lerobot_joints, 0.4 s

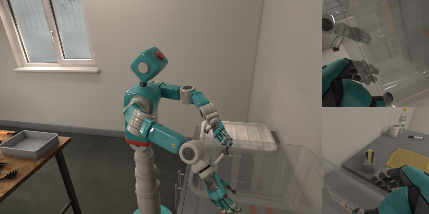R joints -45 120 25 54 100 -31 95, 445 -484 230, 71 17 -68, 13 -98 -12, 41, tips 10 6 82, 14 57 83, 3 55 83, -8 56 80, -18 56 72. L joints 98 -14 -94 52 79 -18 -43, 441 -221 228, 78 -31 -55, 25 95 -18, 28, tips 10 -17 82, 14 -58 82, 3 -52 83, -8 -57 80, -18 -55 72. Torso joints 362. Camera 378 -898 681, -25 88 -41, 97 25 -5
{"right_j1.pos": -44.9, "right_j2.pos": 119.6, "right_j3.pos": 24.6, "right_j4.pos": 53.5, "right_j5.pos": 100.0, "right_j6.pos": -30.6, "right_j7.pos": 94.9, "right_grip.pos": 64, "right_thumb_x.pos": 10.1, "right_thumb_y.pos": 5.6, "right_thumb_z.pos": 82.5, "right_index_x.pos": 13.8, "right_index_y.pos": 56.9, "right_index_z.pos": 83.2, "right_middle_x.pos": 2.7, "right_middle_y.pos": 55.1, "right_middle_z.pos": 83.1, "right_ring_x.pos": -8.1, "right_ring_y.pos": 56.0, "right_ring_z.pos": 80.3, "right_little_x.pos": -17.9, "right_little_y.pos": 56.3, "right_little_z.pos": 72.4, "left_j1.pos": 97.6, "left_j2.pos": -13.9, "left_j3.pos": -93.5, "left_j4.pos": 51.6, "left_j5.pos": 78.8, "left_j6.pos": -18.4, "left_j7.pos": -42.8, "left_grip.pos": 44, "left_thumb_x.pos": 10.0, "left_thumb_y.pos": -17.0, "left_thumb_z.pos": 82.2, "left_index_x.pos": 13.7, "left_index_y.pos": -57.9, "left_index_z.pos": 82.4, "left_middle_x.pos": 2.9, "left_middle_y.pos": -52.0, "left_middle_z.pos": 82.8, "left_ring_x.pos": -8.3, "left_ring_y.pos": -56.7, "left_ring_z.pos": 80.4, "left_little_x.pos": -18.2, "left_little_y.pos": -54.8, "left_little_z.pos": 71.9, "t1.pos": 361.8}

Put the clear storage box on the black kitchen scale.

{"right_j1.pos": -44.9, "right_j2.pos": 119.6, "right_j3.pos": 24.7, "right_j4.pos": 53.5, "right_j5.pos": 100.1, "right_j6.pos": -30.6, "right_j7.pos": 94.9, "right_grip.pos": 49, "right_thumb_x.pos": 10.0, "right_thumb_y.pos": 9.5, "right_thumb_z.pos": 82.4, "right_index_x.pos": 13.8, "right_index_y.pos": 53.9, "right_index_z.pos": 83.3, "right_middle_x.pos": 2.7, "right_middle_y.pos": 46.3, "right_middle_z.pos": 83.1, "right_ring_x.pos": -8.1, "right_ring_y.pos": 48.2, "right_ring_z.pos": 80.3, "right_little_x.pos": -17.8, "right_little_y.pos": 50.0, "right_little_z.pos": 72.1, "left_j1.pos": 97.6, "left_j2.pos": -13.9, "left_j3.pos": -93.5, "left_j4.pos": 51.5, "left_j5.pos": 78.9, "left_j6.pos": -18.4, "left_j7.pos": -42.9, "left_grip.pos": 27, "left_thumb_x.pos": 10.0, "left_thumb_y.pos": -20.0, "left_thumb_z.pos": 82.2, "left_index_x.pos": 13.7, "left_index_y.pos": -48.6, "left_index_z.pos": 83.0, "left_middle_x.pos": 2.9, "left_middle_y.pos": -44.0, "left_middle_z.pos": 82.8, "left_ring_x.pos": -8.3, "left_ring_y.pos": -48.9, "left_ring_z.pos": 80.4, "left_little_x.pos": -18.2, "left_little_y.pos": -46.2, "left_little_z.pos": 71.9, "t1.pos": 361.8}
